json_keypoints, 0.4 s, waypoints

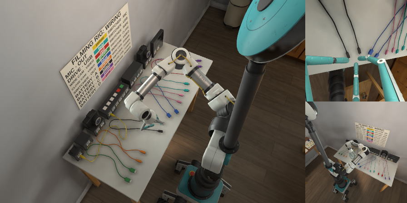R 413 -88 89, -19 -36 -91, -43 -80 41, 24, tips 0 -29 167, 11 7 200, -12 7 200. Base. Camera 146 500 1367, 25 -47 -85, -88 -47 0
{"arm": {"points": [436.3, -44.6, 199.0, 422.9, -70.1, 80.5, 403.9, -105.5, 98.4], "thumb": [0.0, -28.7, 167.3], "index": [11.1, 6.5, 199.9], "middle": [-11.9, 6.8, 199.6]}, "base": [0.0, 0.0, 0.000]}

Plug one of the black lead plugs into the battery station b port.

{"arm": {"points": [455.8, -66.9, 173.1, 433.9, -79.9, 53.7, 398.7, -100.2, 70.5], "thumb": [0.0, -28.7, 167.2], "index": [11.0, 6.5, 199.9], "middle": [-12.2, 6.8, 199.0]}}
